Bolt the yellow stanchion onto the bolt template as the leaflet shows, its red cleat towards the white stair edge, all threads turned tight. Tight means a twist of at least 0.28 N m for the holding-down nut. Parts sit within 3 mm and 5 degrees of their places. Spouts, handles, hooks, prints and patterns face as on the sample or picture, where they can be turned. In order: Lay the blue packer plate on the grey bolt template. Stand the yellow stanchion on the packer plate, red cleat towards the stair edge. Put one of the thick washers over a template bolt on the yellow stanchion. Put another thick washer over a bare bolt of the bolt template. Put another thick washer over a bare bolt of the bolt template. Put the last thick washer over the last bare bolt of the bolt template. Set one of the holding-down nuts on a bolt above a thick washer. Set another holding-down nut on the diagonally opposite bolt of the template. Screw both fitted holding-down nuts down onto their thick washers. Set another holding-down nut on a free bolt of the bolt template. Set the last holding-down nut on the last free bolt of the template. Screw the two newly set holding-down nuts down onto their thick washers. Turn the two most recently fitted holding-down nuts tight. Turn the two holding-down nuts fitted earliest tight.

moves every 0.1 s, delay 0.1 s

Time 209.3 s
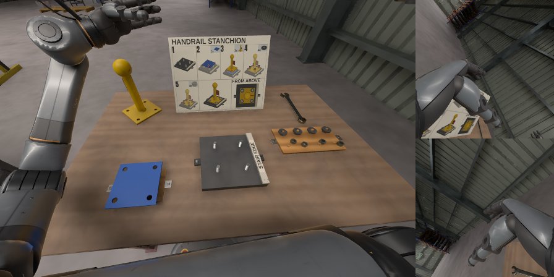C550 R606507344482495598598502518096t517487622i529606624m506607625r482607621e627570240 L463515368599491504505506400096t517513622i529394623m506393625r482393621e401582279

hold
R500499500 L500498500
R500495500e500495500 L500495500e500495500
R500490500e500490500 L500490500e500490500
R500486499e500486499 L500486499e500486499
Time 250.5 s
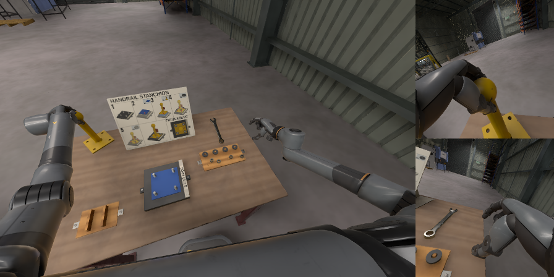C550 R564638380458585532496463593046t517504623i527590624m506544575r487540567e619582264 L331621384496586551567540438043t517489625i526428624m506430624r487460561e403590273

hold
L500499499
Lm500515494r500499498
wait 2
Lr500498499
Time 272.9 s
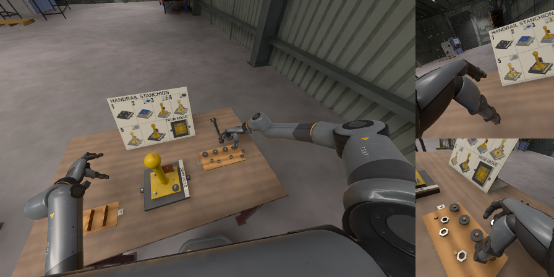C550 R529656369473590466426504568039t517508616i527584617m506544575r487540566e597568304 L382639324516584551549538422091t517508623i528401626m506399624r487460567e432620205

hold
R495511494t500503496i500497496
R491521490t500508492i499492492
R493522491t500512492i499488492
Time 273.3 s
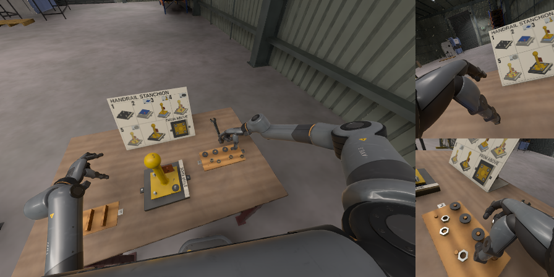C550 R527660367474590466427504568034t517512612i527580614m506544575r487540566e596571304 L382639324516584551549538422091t517508623i528401626m506399624r487460567e432620205

R498515498t500511495i499489495
R500508499t500510498i499491498
Rt500511500i499489500
Ri499489500
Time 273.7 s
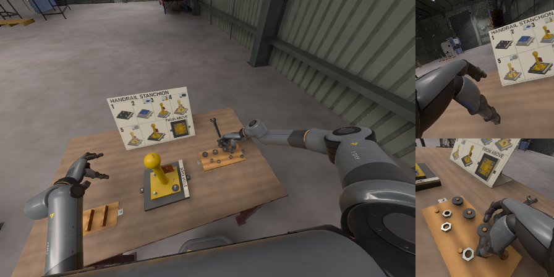C550 R526664366473590467427503568015t517524608i526568609m506544575r487540566e595573304 L382639324516585551549538422091t517508623i528401626m506399624r487460567e432620205

Rt501500500i500499500
Rt501497499i500498498m500500499
R501502500t502498498i500497497m500500497r500500498
Rt501501499i500495498r500500497
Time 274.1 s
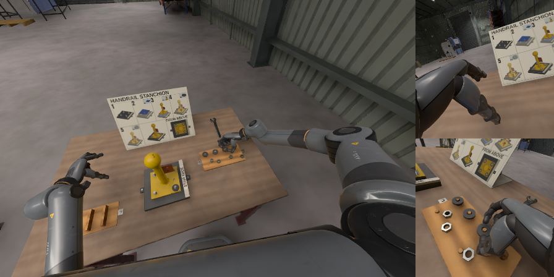C550 R526664366473590467427503568016t517523608i526566609m506544574r487540566e595573304 L382639324516584551549538422091t517508623i528401626m506399624r487460567e432620205

Rt500505499i499495499m500500497
Rt500506499i500495499m500500497r500500497
Rt500506498i499493498m500500497r500500497
R500500500t501506498i499492497m500500497
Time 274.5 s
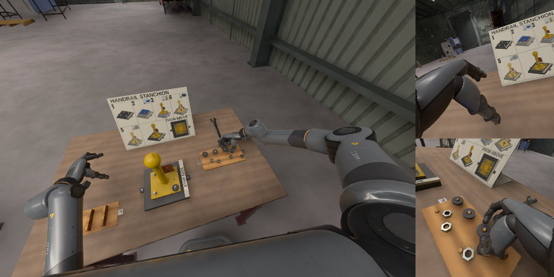C550 R526664366473590467427503568014t516524608i526566610m506544570r487541562e595573304 L382639324516584551549538422091t517508623i528401626m506399624r487460567e432620205

R499495500m500500497r500500497
R498489500
R492482497m500500497r500501497
R484480493498500501500t501503499i499494498m500500497
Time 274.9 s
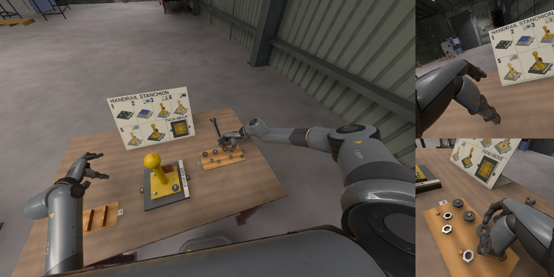C550 R525660365473590467427503568013t516525608i526565610m506544567r487541559e596570304 L382639324516585551549538422091t517508623i528401626m506399624r487460567e432620205

R468485487493499504500t501502499i499495498r500501499
R453492482489499506500m500501500r500501500
R444495479490498504500m500500501
R441495478493497502500r500500501
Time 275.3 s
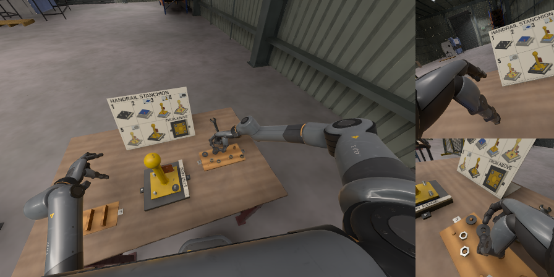C550 R507655358469584455425508566013t517525608i526565610m506545565r487542558e590569308 L382639324516585551549538422091t517508623i528401626m506399624r487460567e432620205

R441493477497496501500m500500501
R442492475500495500500
R442492475504495499500
R442493476507494498500
